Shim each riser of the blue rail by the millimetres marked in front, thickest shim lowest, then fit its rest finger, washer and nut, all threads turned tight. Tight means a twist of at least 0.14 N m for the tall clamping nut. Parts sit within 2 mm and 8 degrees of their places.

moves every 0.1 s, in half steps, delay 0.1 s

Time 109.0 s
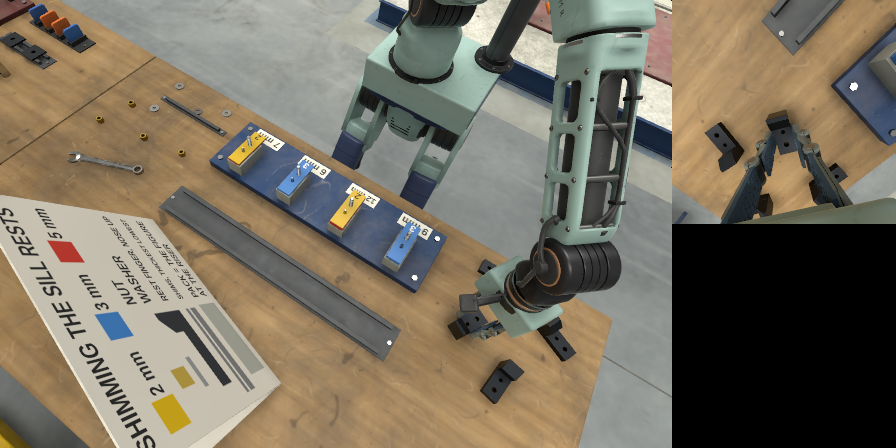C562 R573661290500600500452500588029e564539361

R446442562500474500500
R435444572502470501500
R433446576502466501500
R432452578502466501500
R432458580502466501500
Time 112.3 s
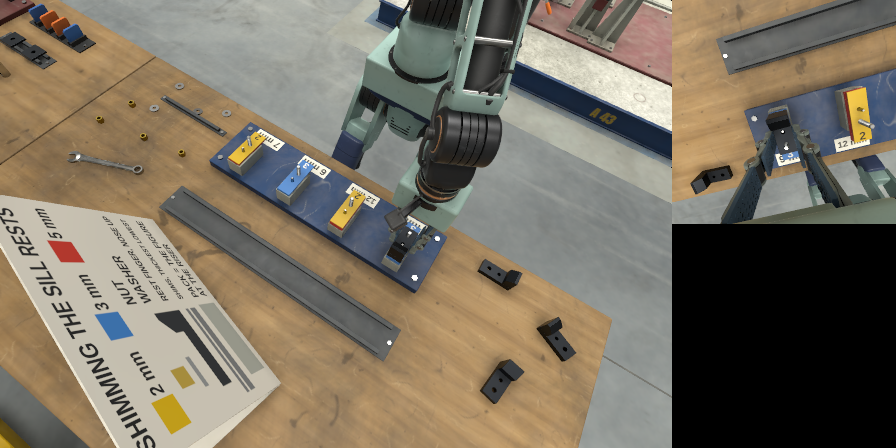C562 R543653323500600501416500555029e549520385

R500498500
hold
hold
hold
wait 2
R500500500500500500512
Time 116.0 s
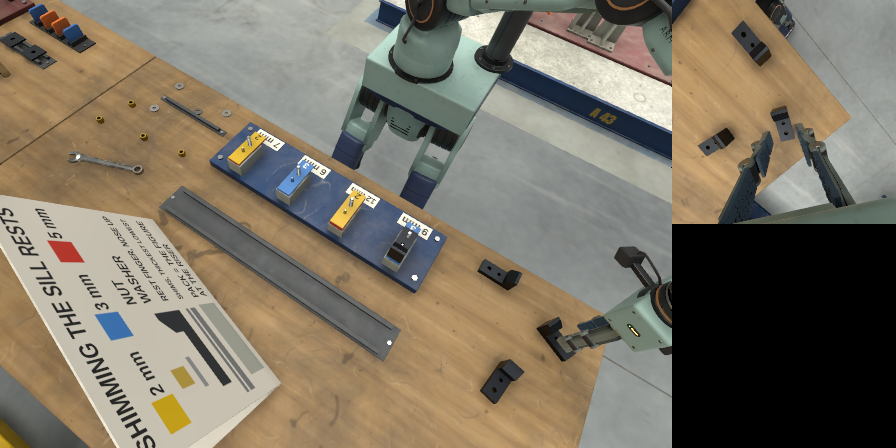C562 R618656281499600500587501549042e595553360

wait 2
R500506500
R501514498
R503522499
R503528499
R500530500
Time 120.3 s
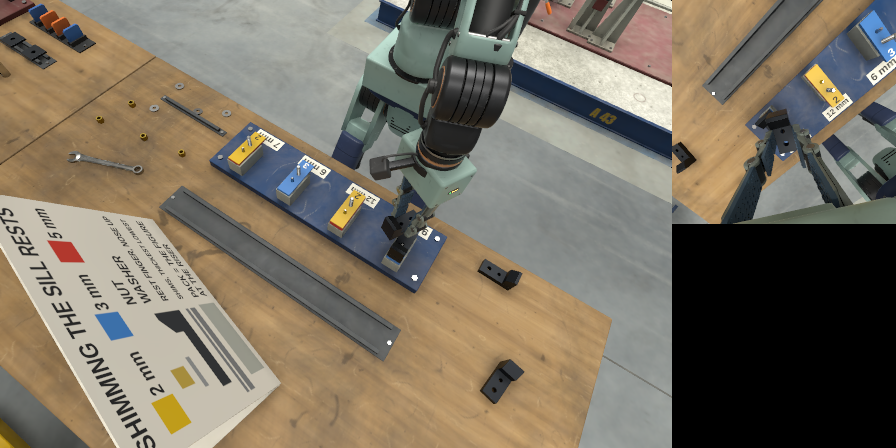C562 R535640330501600500442501581029e551514398

R408512554501448503500
R420516546501454503500
R445516533502468501500
R471512518502482501500
R488506508501490503500
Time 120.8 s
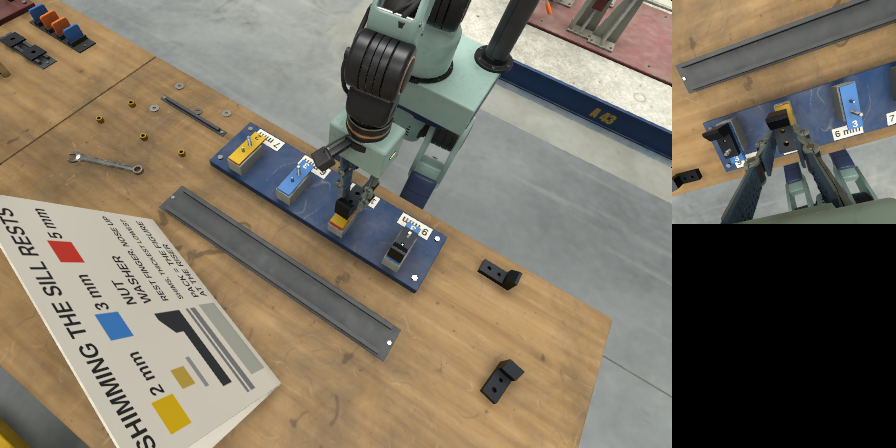C562 R517644341501600501417500556029e545514400

hold
R500498500
hold
hold
hold
hold
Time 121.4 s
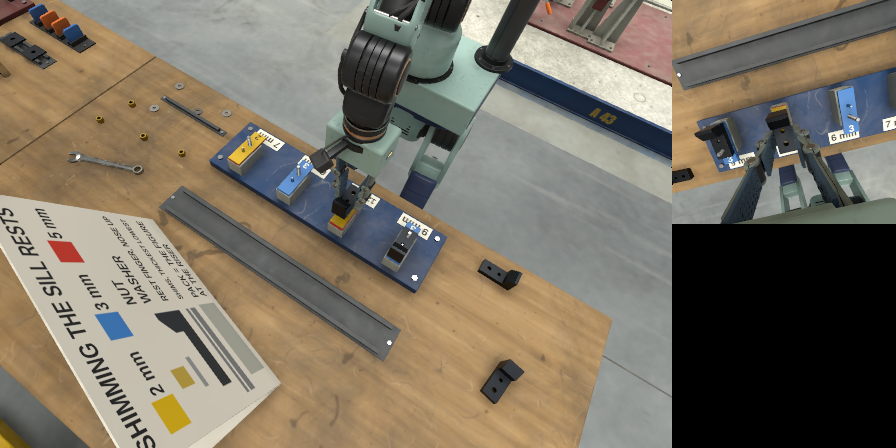C562 R516644341500600501416499554029e545514400

hold
R500500500
R500504500
R500508500500502500500
R499508502
R499508502
R500508500
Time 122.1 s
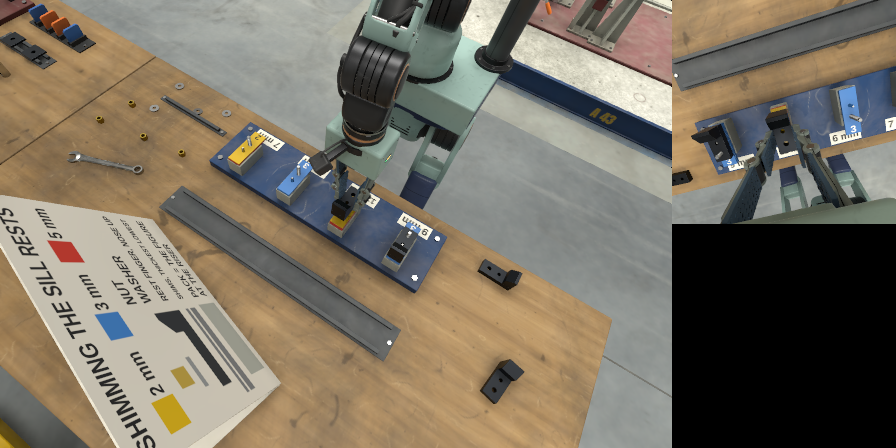C562 R516646342500600501417500555029e544515398

R500510500
R502508501
R500508500
R500508500
R500510500
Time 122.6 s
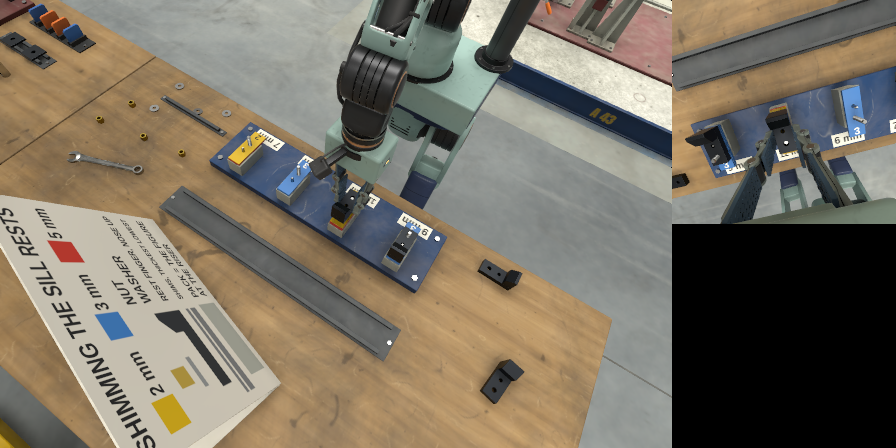C562 R516649341500600501417500555029e543516396

R502508501
R500508500
R500508500
R499508502
R499508502
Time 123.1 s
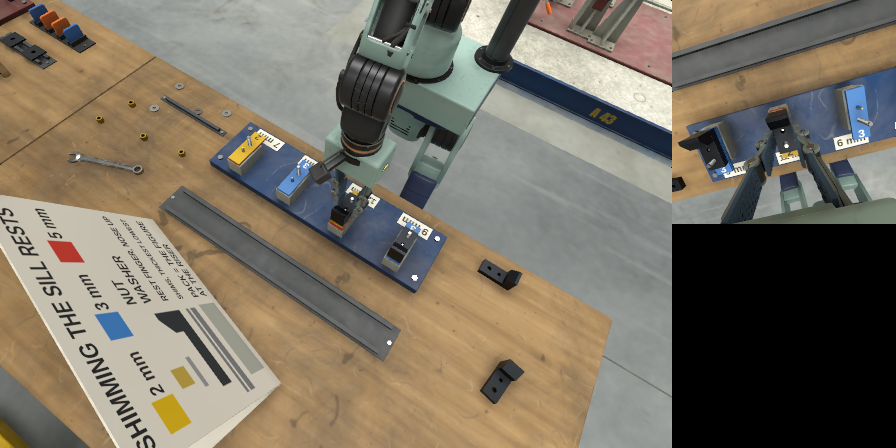C562 R516652342500600501417500555029e543517395

R500506500
hold
R500498500
hold
hold
hold
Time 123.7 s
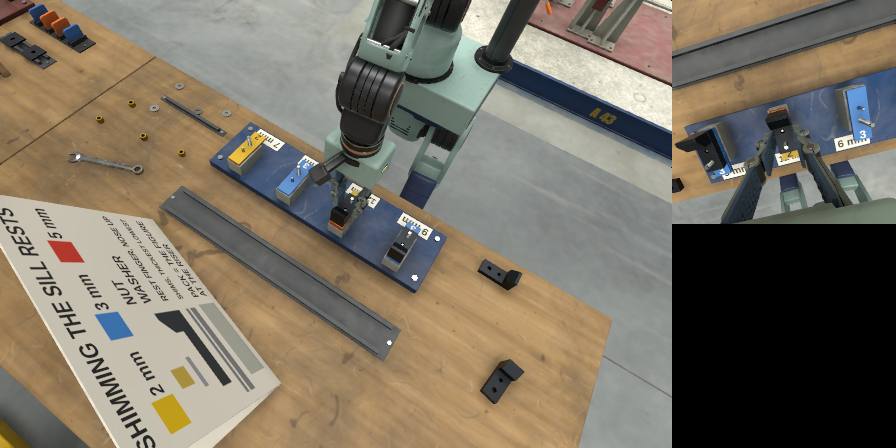C562 R516653342500600501417500555029e542517394

hold
hold
R500500500500500500512
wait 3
R502494501
R502478501
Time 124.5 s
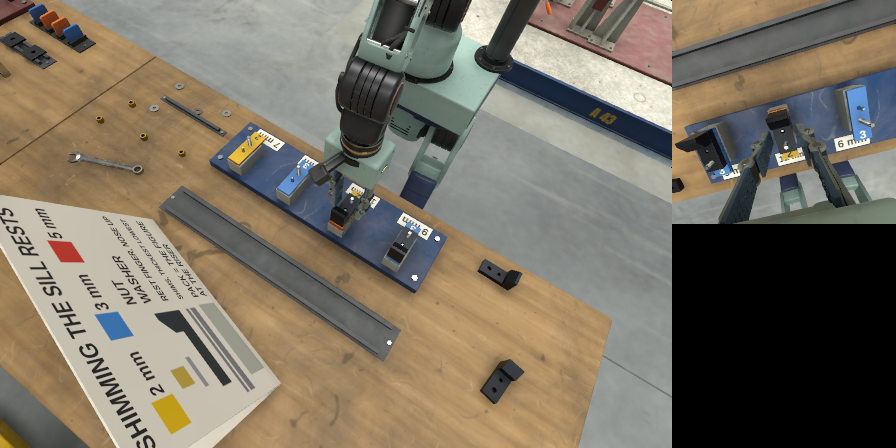C562 R516652342500600501417500555042e543517395

R507460499500496500500
R520446493500488500500
R546450485501474498500
R576468474500458500500
R599488466500446500500
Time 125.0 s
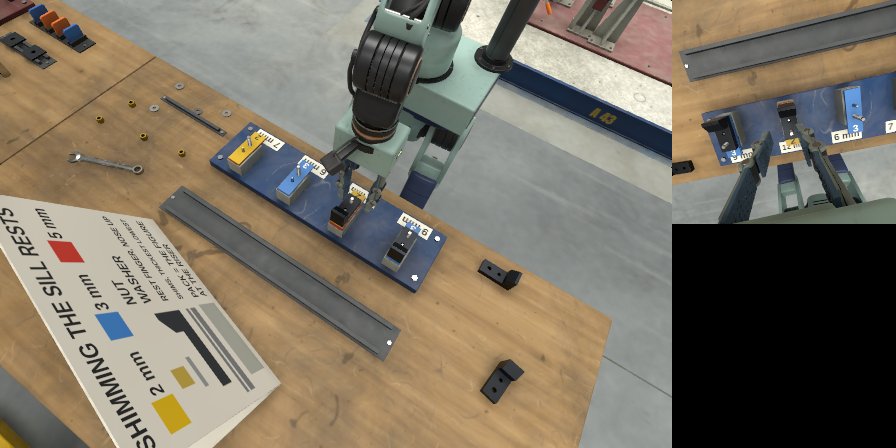C562 R523641339500600501410500543042e548513402

R611504462500438500500
R612512461500436500500
R615514460501436498500
R615518460501436498500
R614524461499434497500
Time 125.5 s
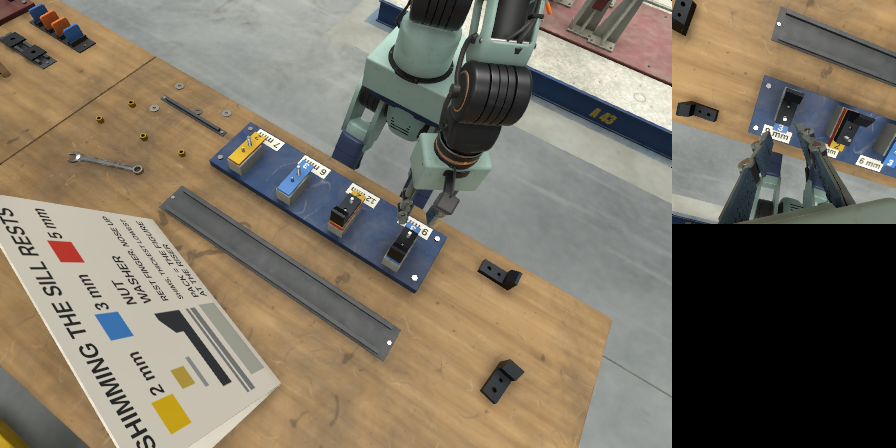C562 R554643329500600501401500486042e553516394

R611528462498436499500
R612532461498436499500
R610534462499438497500
R599534466499442497500
R580530471498452499500
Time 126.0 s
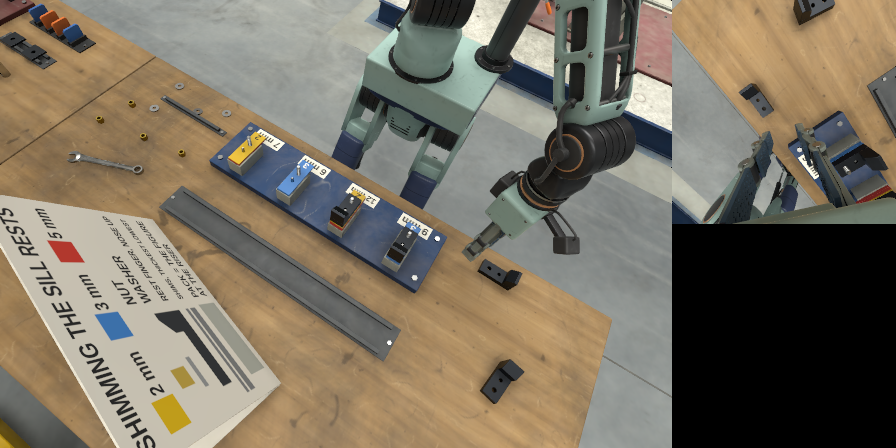C562 R584651318499600501426501432042e559524378

R556522480498468499500
R528512490498484499500
R510504498498494499500
R503502499
hold
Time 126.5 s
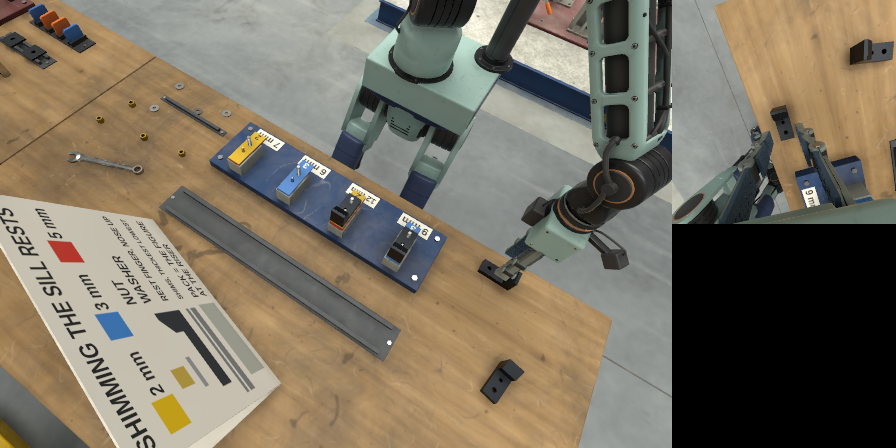C562 R594656315499600501443500418042e562528373

R498500499
hold
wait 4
R500506500
R500514500501500498500
R500522500
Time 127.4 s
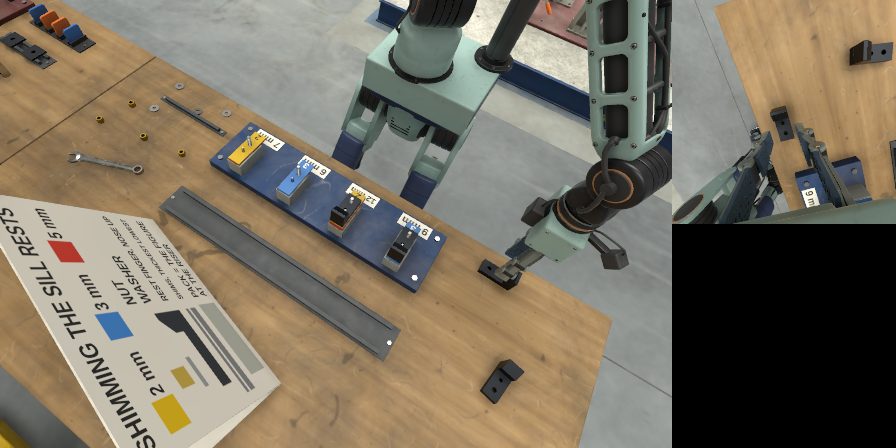C562 R594656315499600500443500418042e561528372

R500526500
R499528502
R499528502
R500528500
R500526500
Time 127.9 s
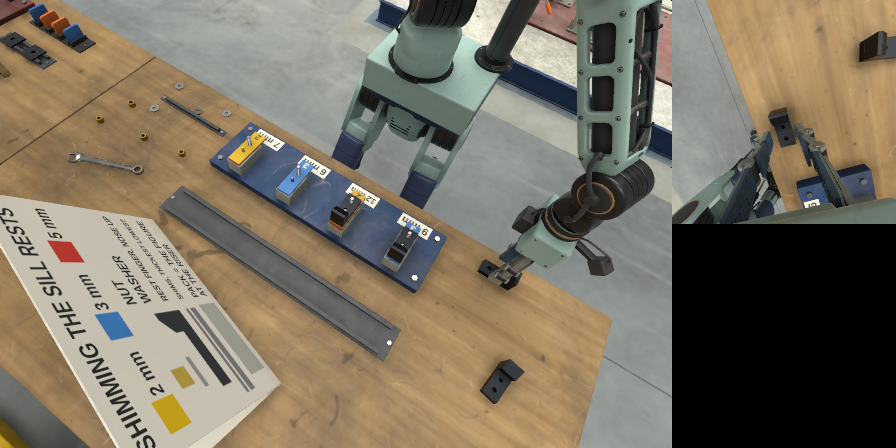C562 R594664315500600501443501418042e562532368

R501520498
R500514500
hold
hold
R500500500500500500481
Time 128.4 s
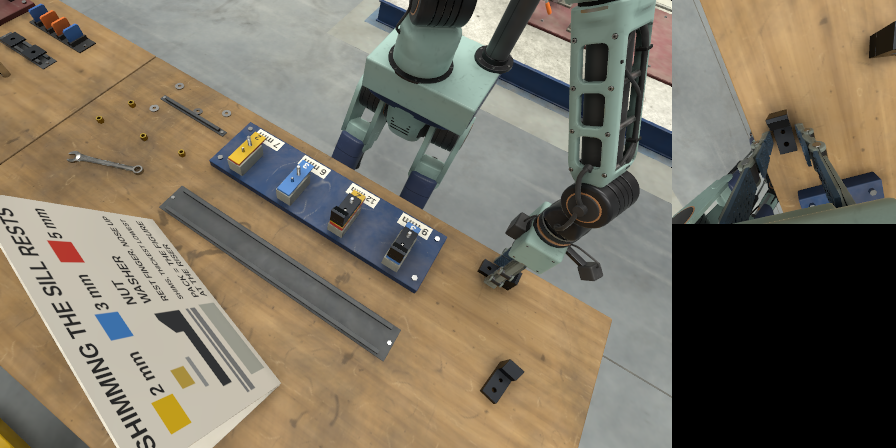C562 R594668315500600501442501418042e563533367

R500500500
hold
hold
hold
hold
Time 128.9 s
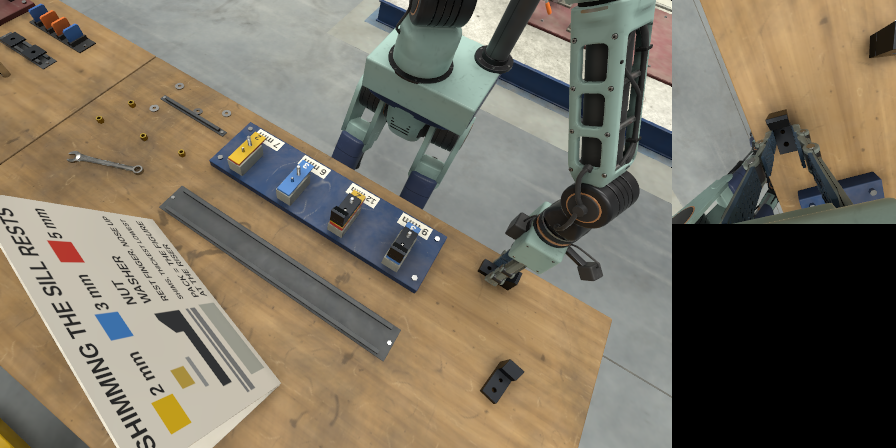C562 R594668315500600501442501418030e563533366

hold
hold
R500488500
R495476502500502500500
R478458510500510500500
R455444520500520500500
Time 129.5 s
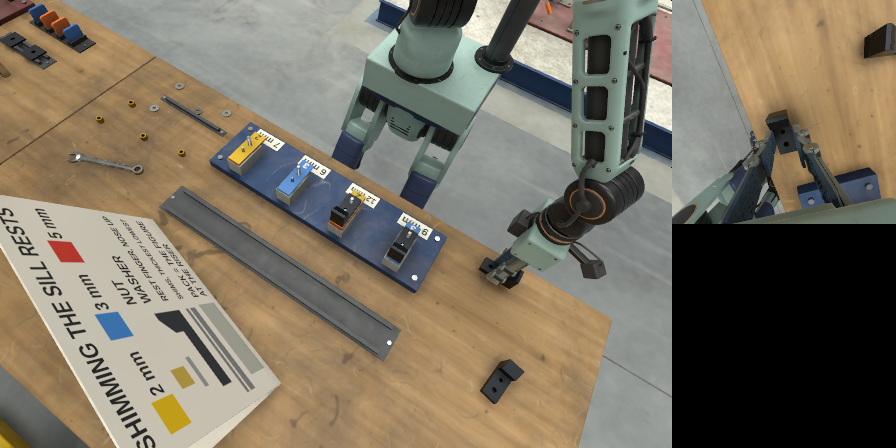C562 R592663316500600501440501420029e562530370

R427436530500532500500
R406440538500542500500
R396446545500546500500
R394448546502548501500
R392454545502548501500
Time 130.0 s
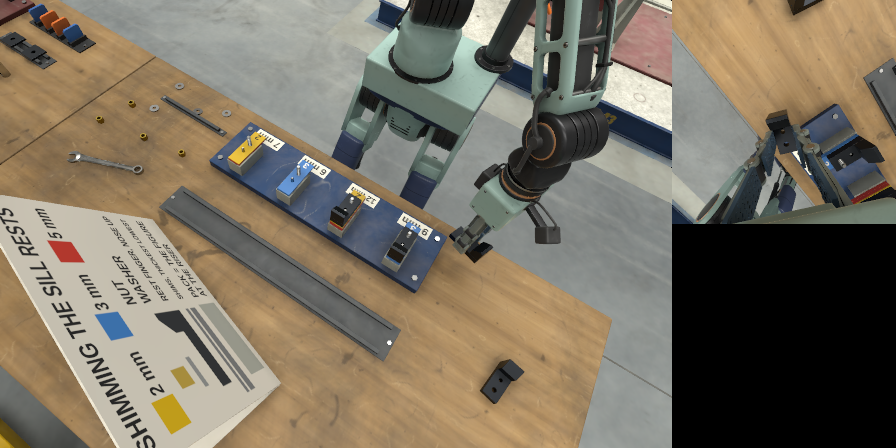C562 R568648326500600500415500448029e553517390

R389464546502548501500
R388478548502548501500
R386488549502548501500
R382494548502546501500
R382496548502546501500
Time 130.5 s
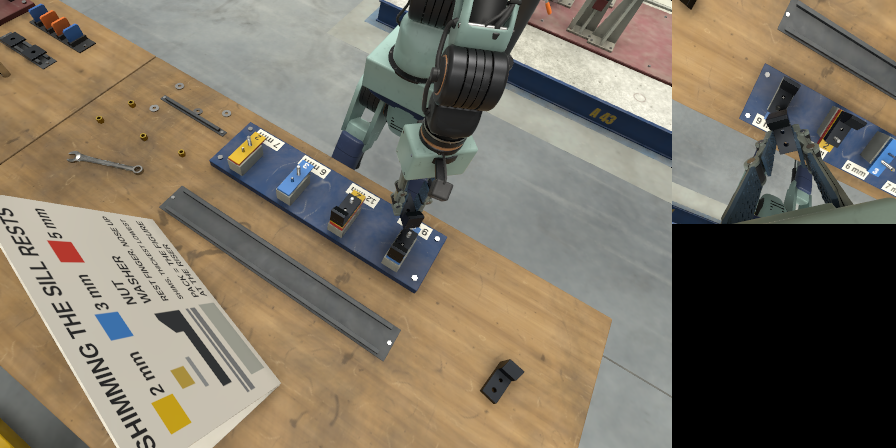C562 R537642339501600501401501490029e549513403

R381498550502548501500
R381498550499548502500
R381498550499548502500
R384500549501546503500
R390504545501544503500
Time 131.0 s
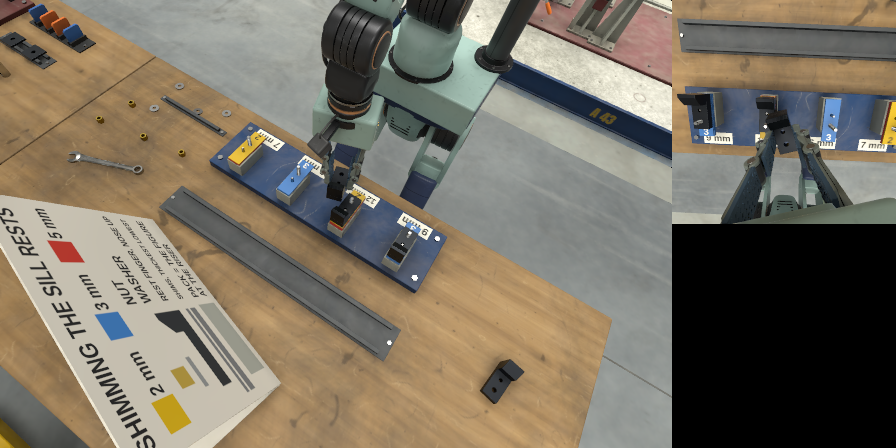C562 R505642352501600501406501534029e542513406

R402506541501540503500
R432508528501528503500
R461508514499516502500
R485504505
R497500503
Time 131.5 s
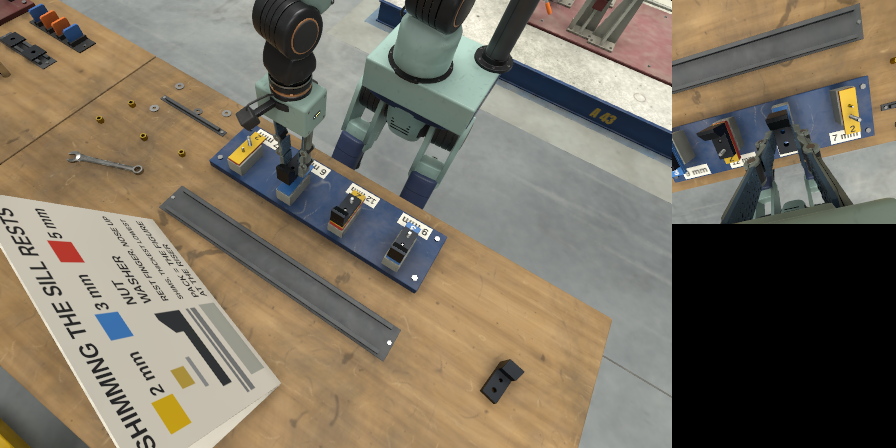C562 R489644359501600500416500555029e536515404

hold
hold
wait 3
R500500500
R500504500
R500508500
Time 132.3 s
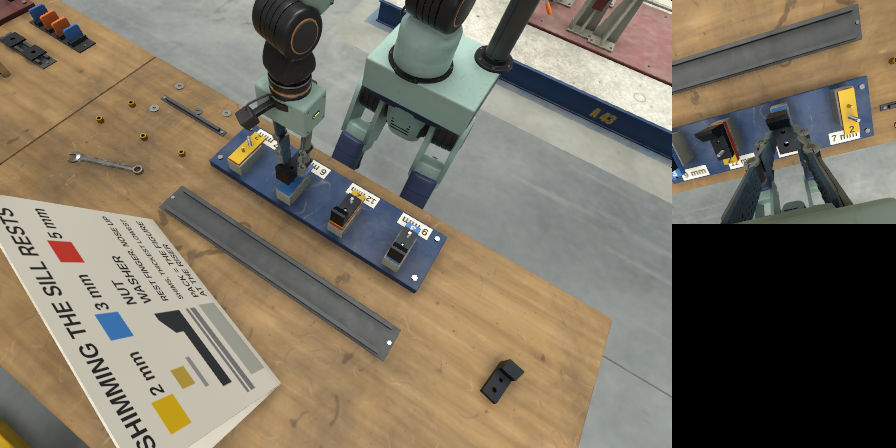C562 R489645359500600501416500554029e536515404

R500508500
R500508500
R500508500
R500508500
R500508500
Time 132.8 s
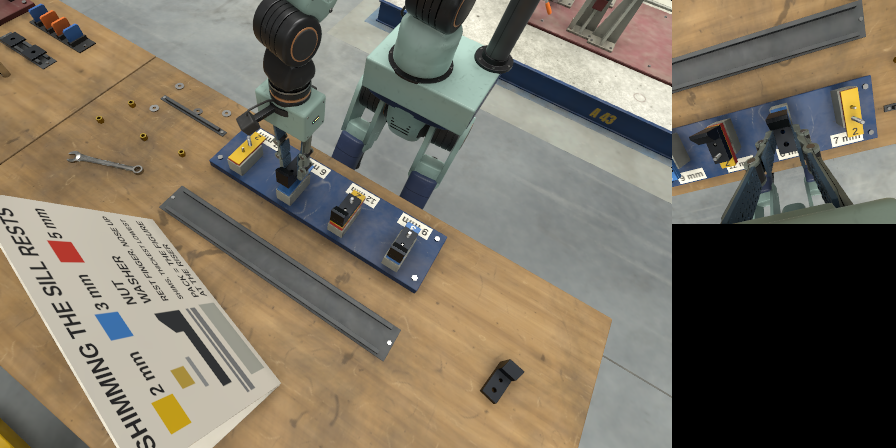C562 R489648359501600501416500554029e535516402

R500508500500500500500
R500510500
R500510500
R500508500
R500508500
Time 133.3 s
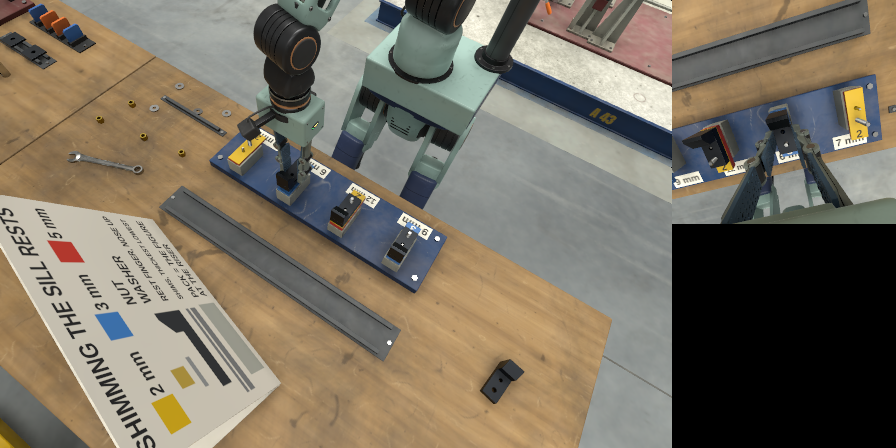C562 R489651359501600501416500554029e533516401

R500508500
R500508500
R500508500
R502506501
R500498500
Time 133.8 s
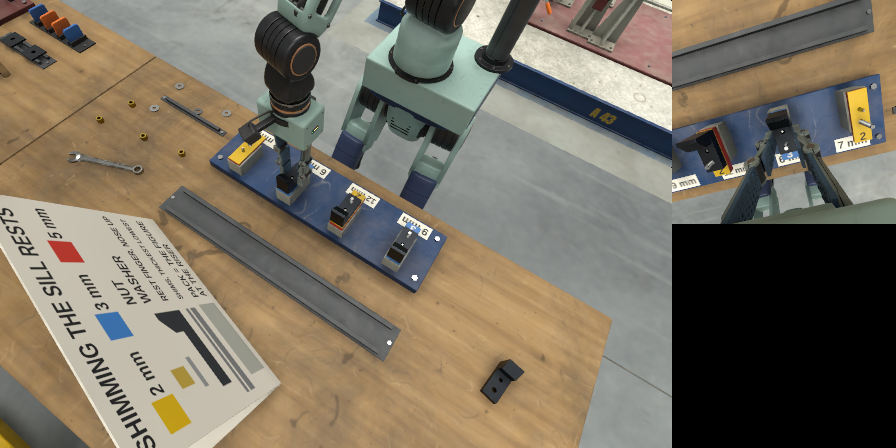C562 R489653359501600501416500554029e532517400

hold
hold
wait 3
R500500500500500500512
hold
hold
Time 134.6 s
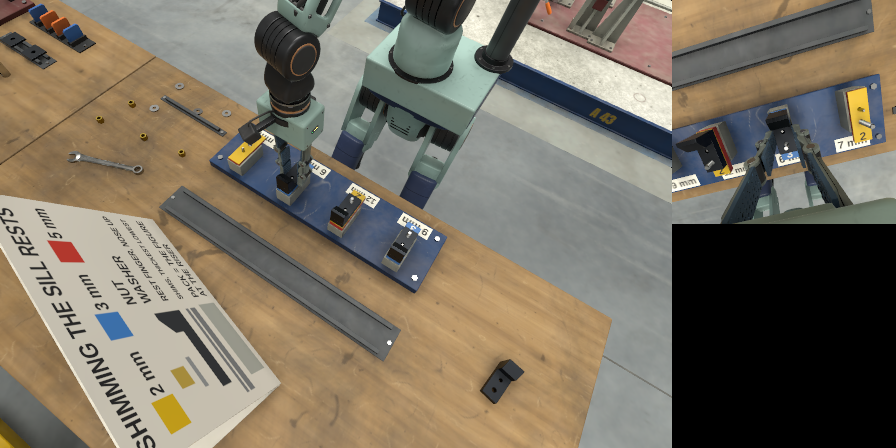C562 R489653359501600501416500554034e532517400

hold
R502498501
R502486501
R503472499
R508454491500492500500
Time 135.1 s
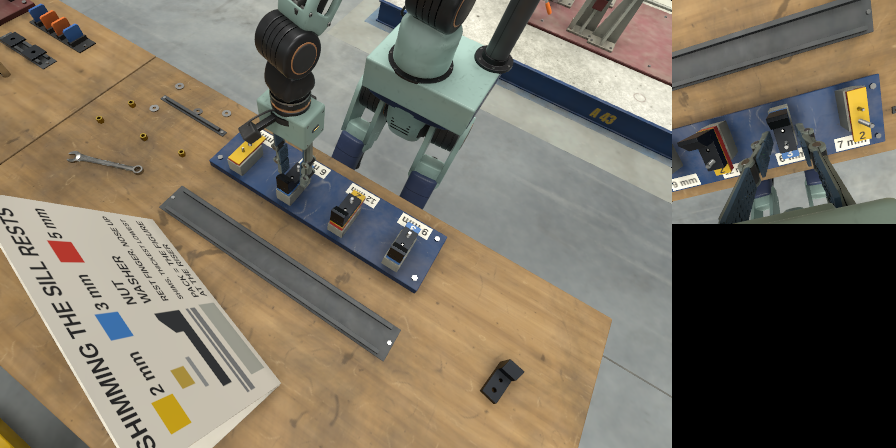C562 R489651359501600501416500554042e534516401

R519442480500482500500
R541452461500466500500
R560472441500450500500
R570490427500438500500
R577498420501432498500
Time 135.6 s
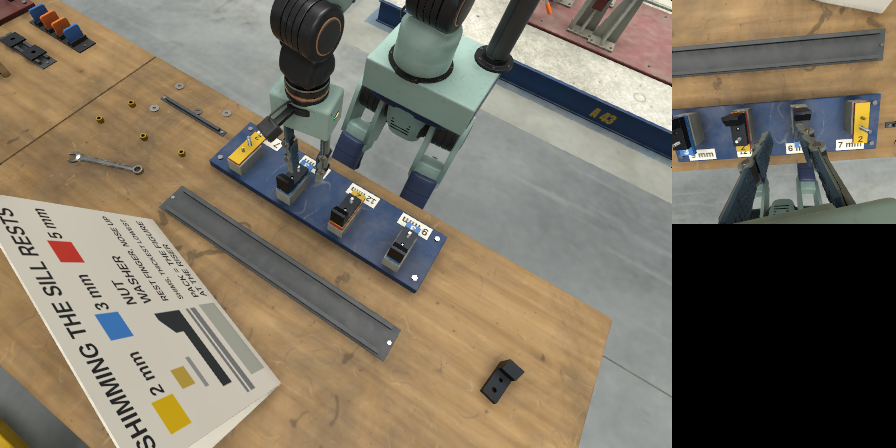C562 R499640349500600500404500527042e540514404

R579500421501432498500
R579500421500430500500
R579500421498430499500
R580500419498430499500
R579500421498432499500
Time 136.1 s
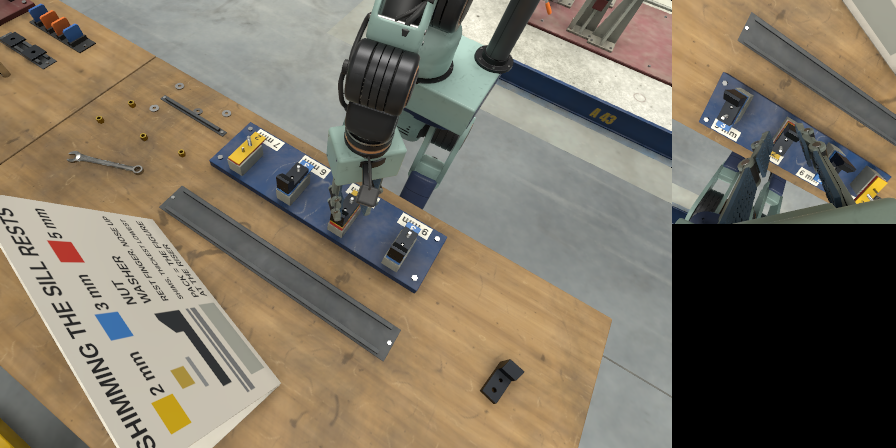C562 R521639327500600501407501462042e541517394

R579500421498432499500
R577502420498430499500
R578504418498430499500
R579510421498432499500
R578516422498432499500
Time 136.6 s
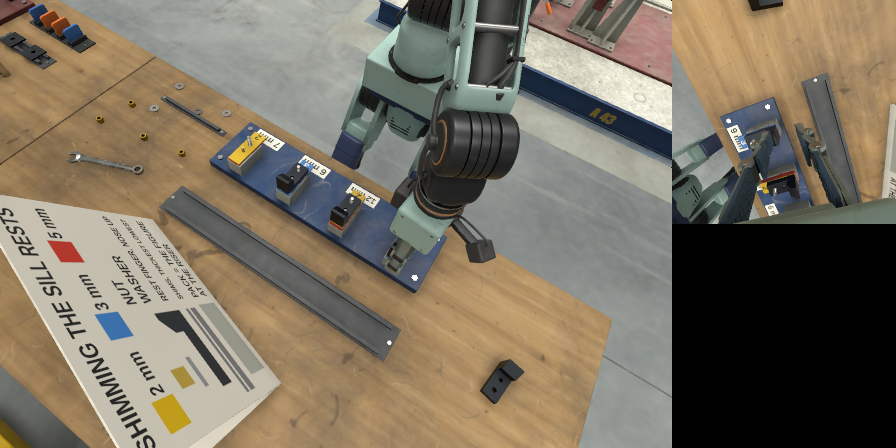C562 R542640305500600501449501414042e541525379

R577522420498430499500
R575526421498432499500
R576528423498432499500
R577530422497430501500
R577528422497432501500
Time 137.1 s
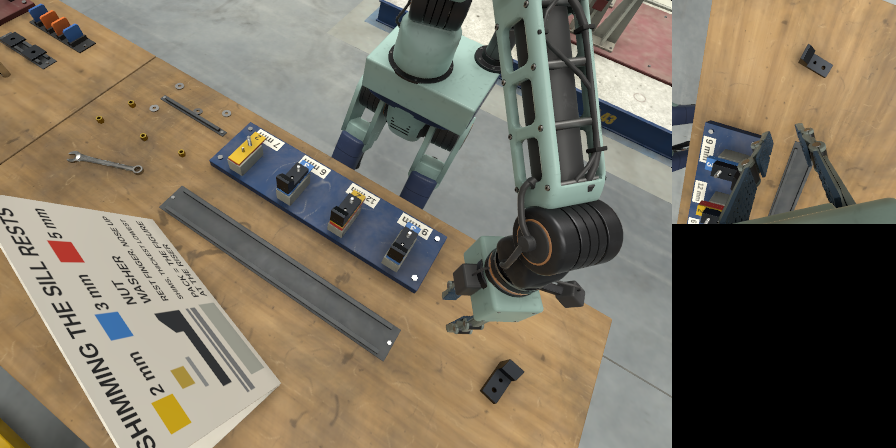C562 R563647284500600501513501401042e545542359

R576528423498432499500
R572528428498436499500
R565528434498442499500
R546522452498458499500
R528516470496474498500
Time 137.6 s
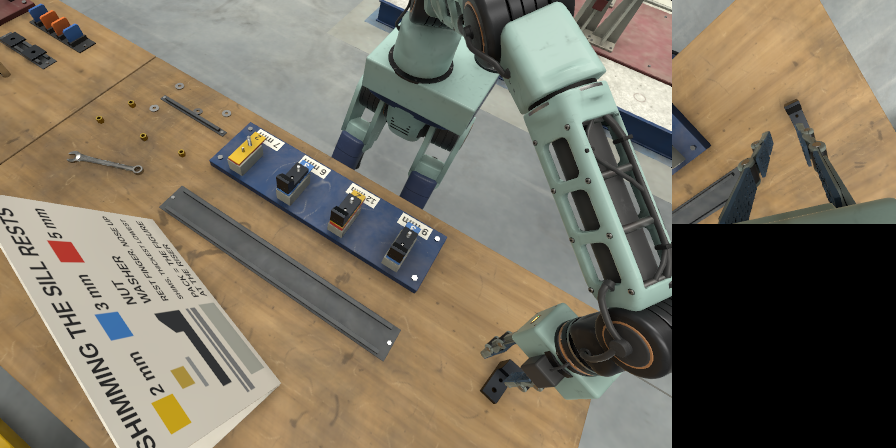C562 R582654265500600502566501425042e556564345

R511508485496488500500
R504502495
hold
hold
hold
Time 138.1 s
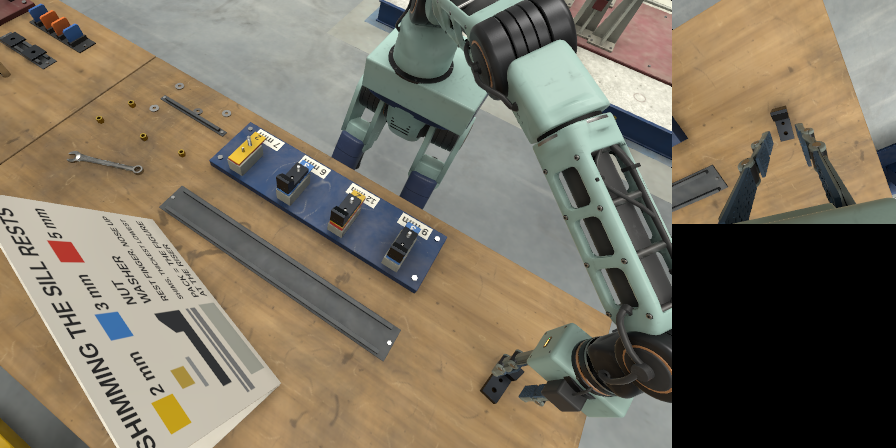C562 R584656263499600500572501430042e557566344

hold
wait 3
R500506500
R500514500
R500524500
R500528500
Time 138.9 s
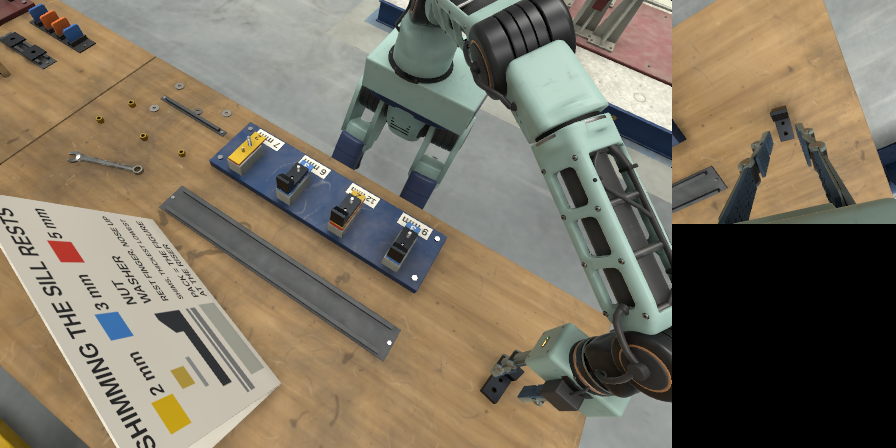C562 R584658263500600500572500430042e557567344

R500530500
R499528497
R500526500
R500526500
R500520500
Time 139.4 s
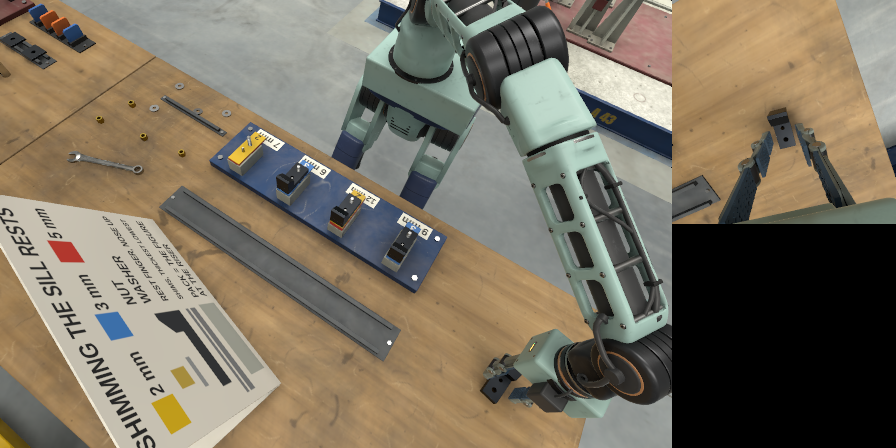C562 R584666263499600500572500430042e557570342

R501514498
R500506500
hold
hold
R500500500500502500480
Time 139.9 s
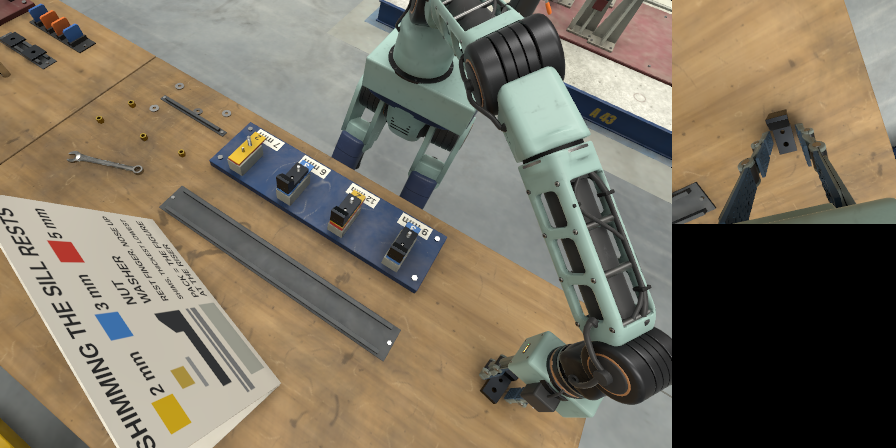C562 R584668263499600500572500430042e557571342

hold
hold
hold
hold
hold
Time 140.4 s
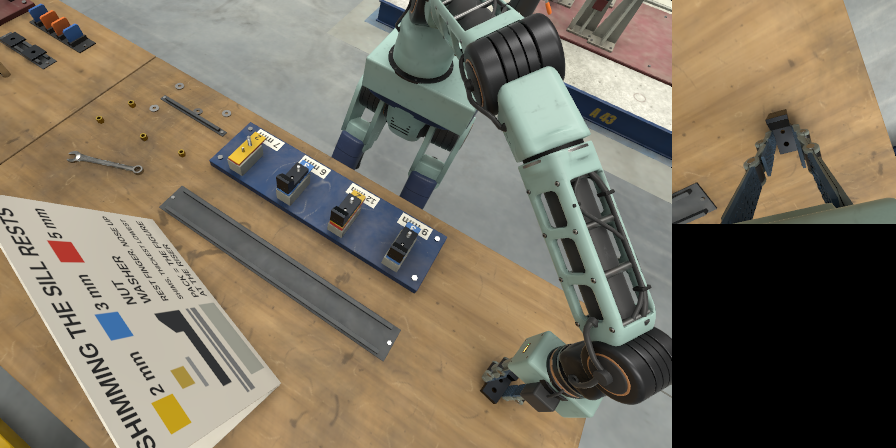C562 R584668263499600500571500430030e557571342

hold
hold
R500490500
R497478503500502500500
R482458516501512498500
R464444533501524498500
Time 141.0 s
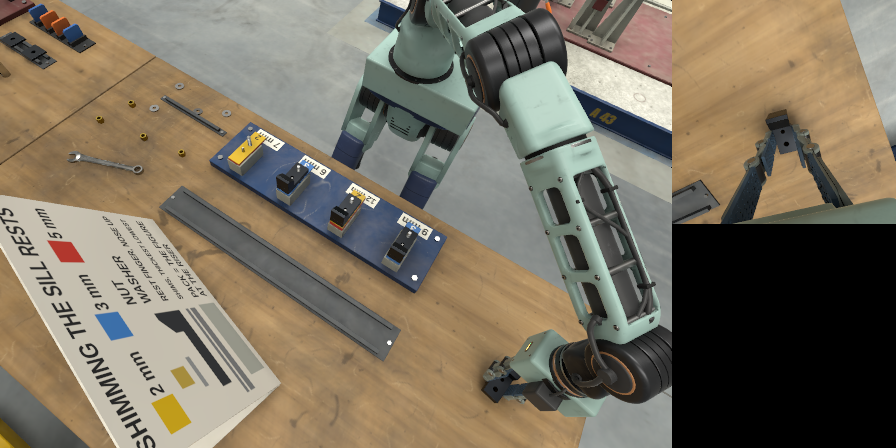C562 R583664264500600500568500427029e555567344

R442440554500540500500
R425446570502554501500
R414452581503560499500
R411454582503562499500
R414454581503562499500
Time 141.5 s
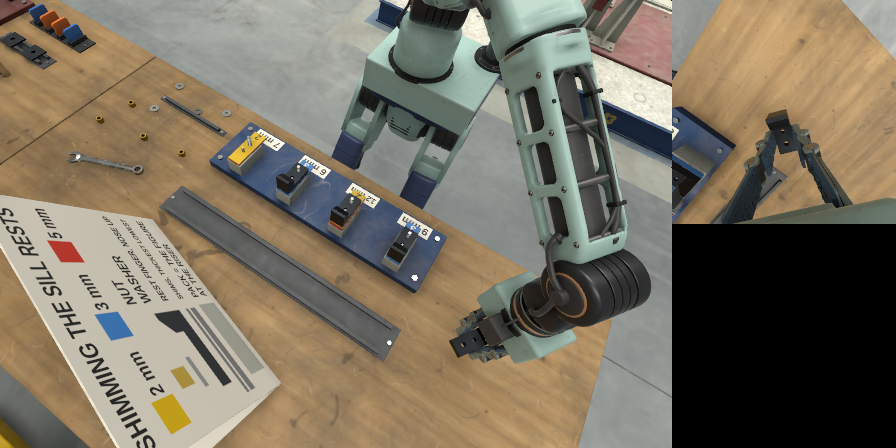C562 R563650282500600499527499404029e543542360

R413456583502562501500
R410458584502564501500
R413462583503562499500
R411472582503562499500
R408482585503564499500
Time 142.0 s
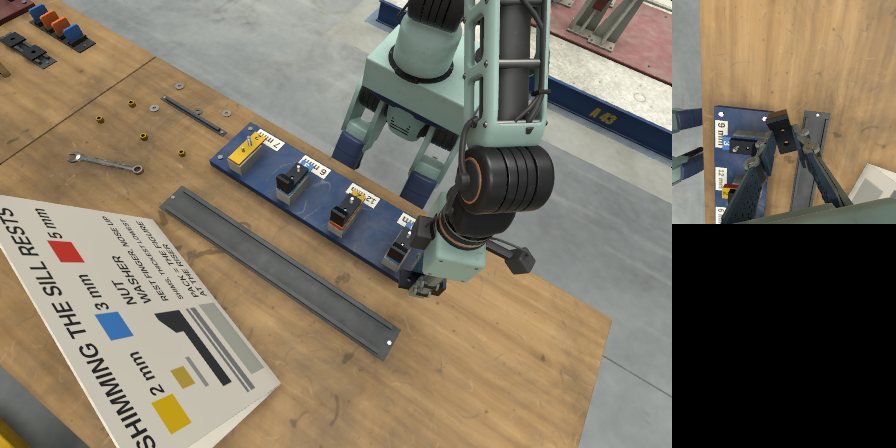C562 R540640304500600499469500405029e538525381

R408490585503564499500
R408496585502562501500
R410498586502562501500
R407498587502562501500
R407498587502562501500
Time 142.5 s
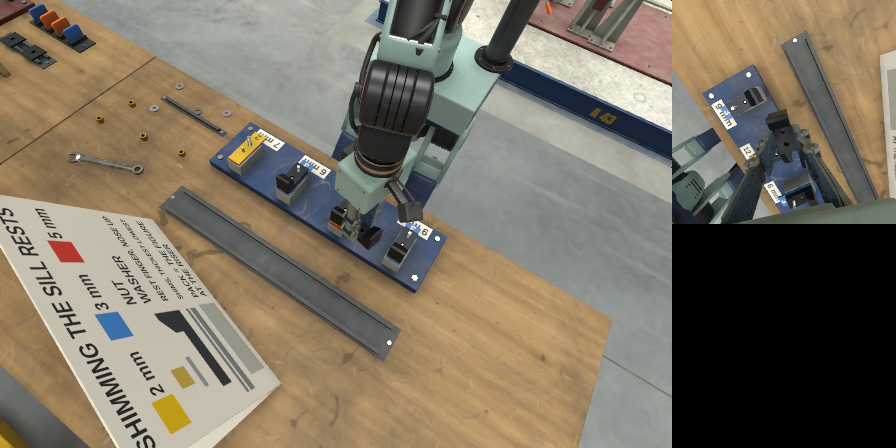C562 R514639328500600500421500439029e537517396

R407498587502562501500
R407498587502562501500
R407498587500562500500
R410500586500562500500
R407500587502562501500
